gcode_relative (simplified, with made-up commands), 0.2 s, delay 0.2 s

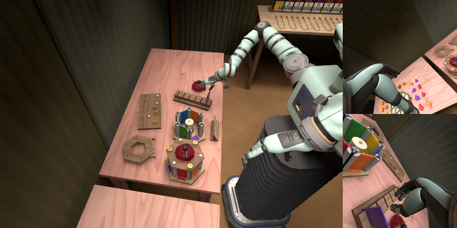R 403 -423 1054, -1 -21 -98, 98 -18 3, 18, tips 12 24 104, 20 55 105, 5 55 105. L 421 342 1529, 0 0 -100, -100 0 0, 81, tips 13 10 103, 18 -89 104, 3 -90 105. Base. Camera 639 583 1987, 0 -66 -76, -100 4 -3

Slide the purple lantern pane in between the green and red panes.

T1 G91 G1 X-5.4 Y-10.0 Z-18.1 A-1.0 B0.1 C-6.0 S18.6
